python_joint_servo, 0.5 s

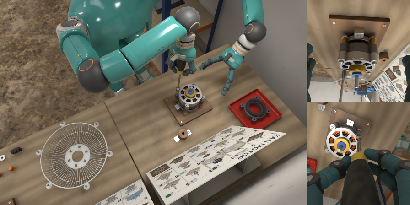R joints 132 48 -70 96 112 -100 -108, 453 -22 244, 0 1 -100, -99 -14 0, 15, tips 0 -16 145, 12 15 145, -12 16 146. L joints 119 70 -90 92 -45 65 23, 527 108 134, -13 -56 -82, 97 -24 1, 126, tips 0 75 146, 12 -74 147, -12 -74 147. Torso joints 386. Base. Camera 762 -419 930, -36 30 -88, 68 73 -3
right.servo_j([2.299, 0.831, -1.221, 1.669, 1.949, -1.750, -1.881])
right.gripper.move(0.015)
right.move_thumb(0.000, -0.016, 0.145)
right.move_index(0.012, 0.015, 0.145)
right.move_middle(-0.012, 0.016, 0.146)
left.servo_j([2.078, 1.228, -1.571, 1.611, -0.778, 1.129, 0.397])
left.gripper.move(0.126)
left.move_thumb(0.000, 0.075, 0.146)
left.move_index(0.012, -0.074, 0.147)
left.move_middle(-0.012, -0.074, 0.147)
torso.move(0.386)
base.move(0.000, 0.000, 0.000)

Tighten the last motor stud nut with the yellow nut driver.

right.servo_j([2.390, 0.860, -1.364, 1.659, 2.015, -1.661, -0.844])
right.gripper.move(0.000)
right.move_thumb(0.000, 0.006, 0.134)
right.move_index(0.012, -0.003, 0.137)
right.move_middle(-0.012, -0.002, 0.138)
left.servo_j([2.077, 1.228, -1.572, 1.611, -0.779, 1.128, 0.397])
left.move_thumb(0.000, 0.076, 0.146)
left.move_index(0.012, -0.073, 0.146)
left.move_middle(-0.012, -0.073, 0.147)
